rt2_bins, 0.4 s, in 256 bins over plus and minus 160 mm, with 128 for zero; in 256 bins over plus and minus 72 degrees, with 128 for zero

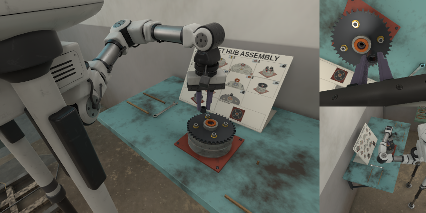R 497 -288 164, 0 1 -100, -44 90 1, 20. Base. Camera 3 -415 500, 71 44 -55, 47 -88 -9

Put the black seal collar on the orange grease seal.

0 127 112 107 128 128 128 255 128 128 128
